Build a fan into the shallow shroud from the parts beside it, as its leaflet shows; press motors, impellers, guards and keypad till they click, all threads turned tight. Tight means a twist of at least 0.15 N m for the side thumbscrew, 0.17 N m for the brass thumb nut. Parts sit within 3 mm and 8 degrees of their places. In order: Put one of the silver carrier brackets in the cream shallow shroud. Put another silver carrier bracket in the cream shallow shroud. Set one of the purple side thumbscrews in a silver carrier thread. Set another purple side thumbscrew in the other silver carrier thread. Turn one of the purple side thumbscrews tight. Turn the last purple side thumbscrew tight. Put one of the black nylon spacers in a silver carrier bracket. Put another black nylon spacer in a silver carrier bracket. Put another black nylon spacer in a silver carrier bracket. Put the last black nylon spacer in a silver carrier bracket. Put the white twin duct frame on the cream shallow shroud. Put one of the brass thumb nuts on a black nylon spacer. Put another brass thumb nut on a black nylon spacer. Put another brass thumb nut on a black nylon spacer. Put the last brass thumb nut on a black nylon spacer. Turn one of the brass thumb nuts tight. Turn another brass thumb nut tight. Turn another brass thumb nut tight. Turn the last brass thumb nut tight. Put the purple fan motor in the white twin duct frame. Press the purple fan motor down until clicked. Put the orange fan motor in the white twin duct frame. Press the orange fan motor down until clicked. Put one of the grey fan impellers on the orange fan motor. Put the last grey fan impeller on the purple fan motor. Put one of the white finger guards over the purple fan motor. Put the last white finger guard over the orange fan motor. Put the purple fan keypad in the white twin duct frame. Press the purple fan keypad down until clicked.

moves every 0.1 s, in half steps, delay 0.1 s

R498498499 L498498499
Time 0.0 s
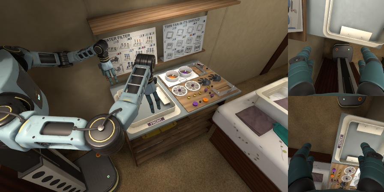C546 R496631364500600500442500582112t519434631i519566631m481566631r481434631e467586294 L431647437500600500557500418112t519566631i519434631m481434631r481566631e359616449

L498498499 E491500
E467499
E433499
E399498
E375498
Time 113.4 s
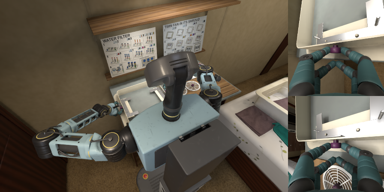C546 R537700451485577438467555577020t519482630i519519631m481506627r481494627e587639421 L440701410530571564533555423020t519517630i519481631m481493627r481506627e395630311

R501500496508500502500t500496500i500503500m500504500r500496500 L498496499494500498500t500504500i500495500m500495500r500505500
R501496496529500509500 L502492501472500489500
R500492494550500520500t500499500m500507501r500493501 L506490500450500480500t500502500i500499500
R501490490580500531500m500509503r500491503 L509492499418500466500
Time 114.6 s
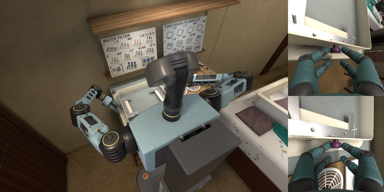C546 R537700451444574537469439573023t519481631i519520631m481518631r481482631e628631392 L440701408570567474531439427023t519519631i519480631m481483631r481518631e413638350

R500498494498500499500t500503499i500496499m500496499r500504499 L501502496501500503500t500495498i500510497m500508497r500492497
R497496495481500492500t500508497i500487496m500489496r500511496 L502500494520500510500t500490496i500517493m500515493r500485493e468476474
R497492497463500484500t500513495i500480492m500483493r500517493 L504496495537500516500t500487495i500520491m500517492r500482492
R496492499441500475500t500513495i500480492m500484493r500516493 L504494495559500525500i500519492m500512494r500488494
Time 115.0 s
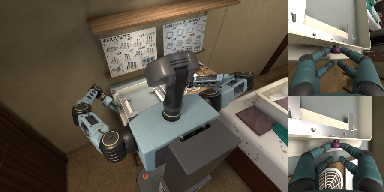C546 R537700451444575535468441575020t519482631i519518631m481511629r481489629e628631392 L440701409568569476532442425019t519517630i519482631m481493627r481508627e414638351

R494490498422500468500t500514495i500479492m500489495r500511495 L506492495578500532500t500487495i500521491m500509496r500491496
R494492500407500463500e407512603 L506492494593500539500t500488496e425450376
R496494501398500458500e379514613 L504490493602500542500
R496496505398498458500i500479491 L496492493604502543500
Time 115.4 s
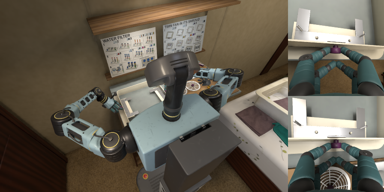C546 R537700451460592497462486591018t519483630i519518631m481506627r481494627e620633402 L441701409552585510540486409019t519516630i519481631m481494627r481506626e401630334

R498498506404498460500 L488494492599502539500
R499500504418500466500 L487496494582502532500
R499502502437500472500 L490498497566502524500
R502502501460500481500 L501500498543502515500
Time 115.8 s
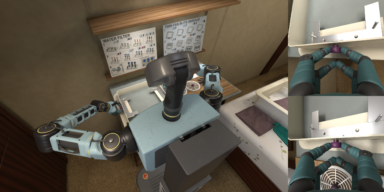C546 R537700451481583448464544583018t519483630i519518631m481506627r481494627e596637418 L439701410533577554536543417019t519517630i519482631m481494627r481506626e395627315

R504502499478500489500 L507502496527502508500
R504500499490500493500 L509502497
hold
hold
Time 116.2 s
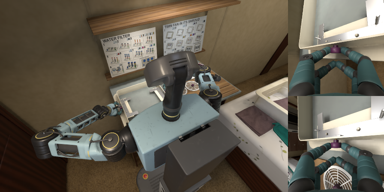C546 R537700451486576436467557575018t519483630i519518631m481506627r481494627e584639422 L439701410530569566532557425019t519517630i519482631m481494627r481506626e395630310

hold
hold
R499500497506502502500t500507498i500489496m500496498r500504498 L499498497496500499500t500494498i500511496m500504498r500496498
R497498495511502505500t500501500i500501500m500501500r500501500 L499496497489498496500t500501500i500501500m500499500r500499500
R495494494529500513500t500498500i500502500m500502500r500498500 L501492498471498491500t500502500i500498500m500498500r500502500
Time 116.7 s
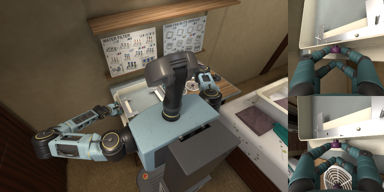C546 R537700451487576437468557575019t519483631i519518631m481506627r481494627e584639422 L440701410530569565533557425019t519517630i519482631m481494627r481506627e395630310

R497492491550500520500t500496500i500504500m500504500r500496500 L504490499450498480500t500504500i500496500m500496500r500504500
R497490489580500531500t500495500i500504500m500504500r500495500 L506492500420500469500t500503500i500496500r500504500
R500490487604502542500t500497500 L508494500396500456500i500498500m500497500
R502492488620500552500t500499500i500501500m500505501r500494501 L508496500380502446500m500493502r500507502
